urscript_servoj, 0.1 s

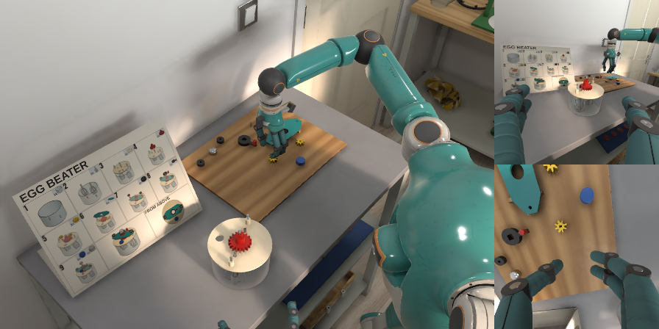R joints 96 96 -75 109 -77 86 85, 435 -382 124, 0 0 -100, -64 77 0, 38, tips 0 -28 146, 12 27 147, -12 27 146. L joints 25 41 18 117 -69 66 -135, 453 196 197, 36 -93 -7, -93 -37 0, 126, tips 0 75 145, 12 -74 147, -12 -74 147. Torso joints 447. Base. Camera 457 701 1170, 3 -69 -72, -100 -4 0
servoj([1.6760, 1.6762, -1.3134, 1.8992, -1.3359, 1.4978, 1.4822]) # right
rq_move(178) # right
set_thumb([0.000, -0.028, 0.146]) # right
set_index([0.012, 0.027, 0.147]) # right
set_middle([-0.012, 0.027, 0.146]) # right
servoj([0.4279, 0.7168, 0.3113, 2.0429, -1.2072, 1.1529, -2.3561]) # left
rq_move(0) # left
set_thumb([0.000, 0.075, 0.145]) # left
set_index([0.012, -0.074, 0.147]) # left
set_middle([-0.012, -0.074, 0.147]) # left
set_torso([0.447])
set_base([0.000, 0.000, 0.0000])

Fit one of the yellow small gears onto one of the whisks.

servoj([1.5966, 1.7487, -1.3349, 1.8744, -1.3513, 1.4274, 1.3779]) # right
rq_move(179) # right
set_thumb([0.000, -0.027, 0.145]) # right
set_index([0.012, 0.027, 0.146]) # right
set_middle([-0.012, 0.027, 0.147]) # right
servoj([0.4284, 0.7169, 0.3109, 2.0420, -1.2075, 1.1530, -2.3562]) # left
set_base([0.000, 0.000, -0.0002])
